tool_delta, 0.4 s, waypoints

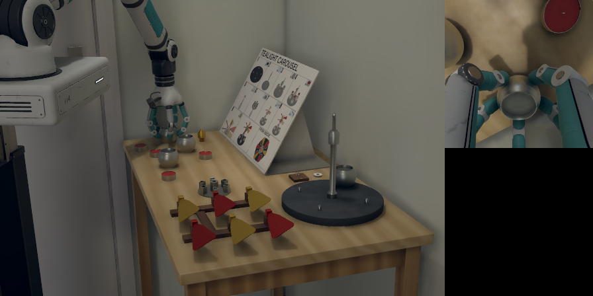R -184 546 1838, 0 100 0, -26 0 96, 51, tips 0 -34 146, 32 -10 146, 20 27 146, -20 27 146, -32 -10 146. Base. Camera 1357, -1 31 95, 100 3 0

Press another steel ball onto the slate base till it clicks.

R501500480500500500485t500529484i460514472m475466473r524466475l541513472 B500500500
